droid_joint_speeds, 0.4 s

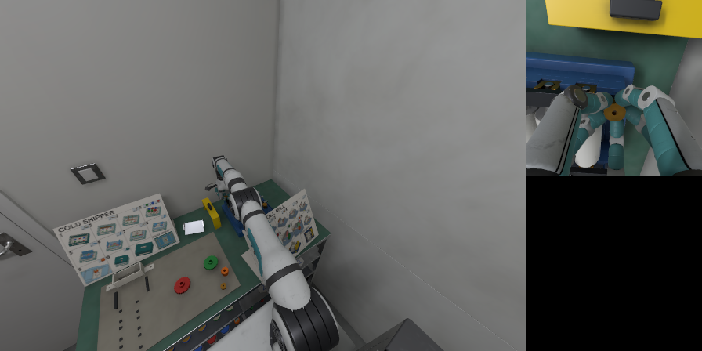R joints 8 76 28 0 76 41, 807 -107 142, -1 0 -100, 66 -75 0, 19, tips 0 -17 146, 17 -8 146, 14 12 146, -8 16 146, -17 -3 146. Torso joints 745. Base. Camera 17 138 905, 67 -44 -60, -55 -83 0

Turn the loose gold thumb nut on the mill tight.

[0.00, -0.01, 0.01, -0.01, -0.01, 1.72, 0.98, 0.000, 0.000, 0.000, 0.005, 0.006, 0.000, -0.006, 0.006, -0.003, -0.008, -0.008, -0.003, 0.002, -0.001, -0.002, 0.000, 0.000, 0.000, 0.000]
